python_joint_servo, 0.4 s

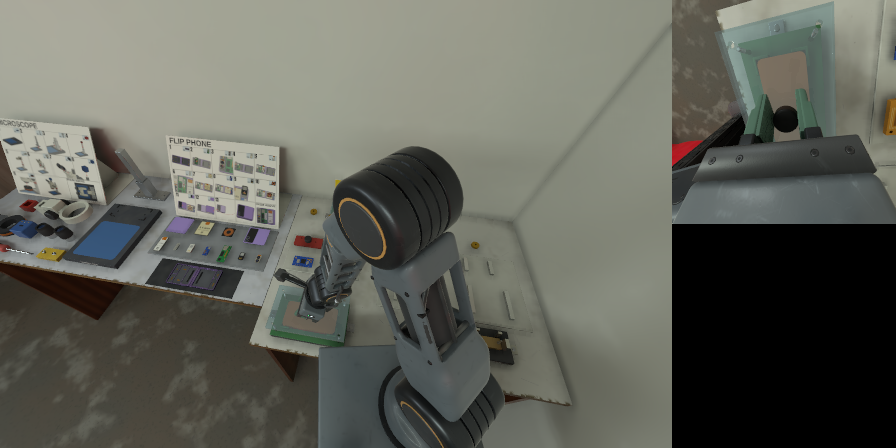R joints -36 25 143 113 18 28, 296 239 899, 9 41 -91, 98 -21 0, 29. Torso joints 560. Base. Camera 17 164 1583, 64 -2 -77, -4 -100 0
arm.servo_j([-0.633, 0.444, 2.487, 1.965, 0.309, 0.487])
arm.gripper.move(0.029)
torso.move(0.560)
base.move(0.000, 0.000, 0.000)

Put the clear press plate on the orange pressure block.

arm.servo_j([-0.633, 0.461, 2.484, 1.998, 0.306, 0.451])
arm.gripper.move(0.018)
